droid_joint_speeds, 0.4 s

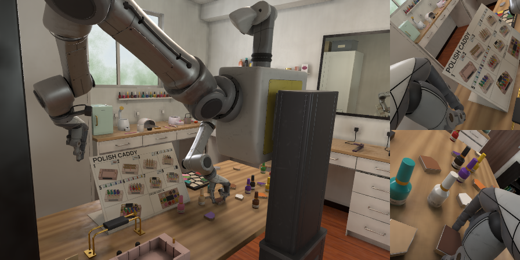R joints 73 23 -118 101 -98 82 28, 324 -163 17, -1 -3 -100, -33 -94 3, 27, tips 13 19 134, 16 78 136, 7 47 81, -11 43 72. L joints 32 125 -53 134 133 -22 -40, 405 453 330, 2 -2 -100, -75 66 -3, 0, tips 17 -41 133, 20 -54 135, 7 -47 74, -11 -44 65. Torso joints 842. Base. Camera -406 760 579, 69 -70 -19, -71 -71 3

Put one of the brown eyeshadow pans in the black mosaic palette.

[0.00, 0.00, 0.00, 0.00, 0.00, 0.00, 0.00, 0.90, 0.001, 0.031, -0.005, 0.005, -0.031, -0.007, 0.000, 0.002, -0.009, 0.000, 0.000, -0.008, 0.00, 0.00, 0.00, 0.00, 0.00, 0.00, 0.00, 1.00, 0.000, 0.000, 0.000, 0.000, 0.000, 0.000, 0.000, 0.000, 0.000, 0.000, 0.000, 0.000, 0.000, 0.000, 0.000, 0.000]
